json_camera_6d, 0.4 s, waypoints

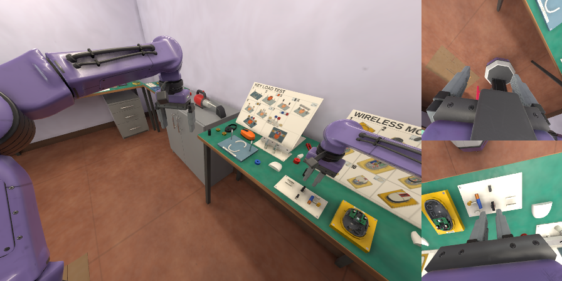R 379 148 531, 0 81 59, -63 -46 63, 21. L -116 -52 497, 0 80 60, 97 13 -18, 94. Base. Camera 1336, 0 -80 -60
{"right": {"position": [0.379, 0.148, 0.531], "rotation": [-0.776, 0.375, -0.508, -0.631, -0.458, 0.626], "gripper": 0.021}, "left": {"position": [-0.116, -0.052, 0.497], "rotation": [0.224, -0.580, 0.783, 0.975, 0.134, -0.180], "gripper": 0.094}, "base": [0.000, 0.000, 0.000]}

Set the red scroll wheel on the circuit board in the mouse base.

{"right": {"position": [0.377, 0.183, 0.560], "rotation": [-0.770, 0.379, -0.513, -0.638, -0.460, 0.618], "gripper": 0.021}, "left": {"position": [-0.116, -0.052, 0.497], "rotation": [0.224, -0.580, 0.783, 0.975, 0.133, -0.180], "gripper": 0.094}, "base": [0.000, 0.000, 0.000]}
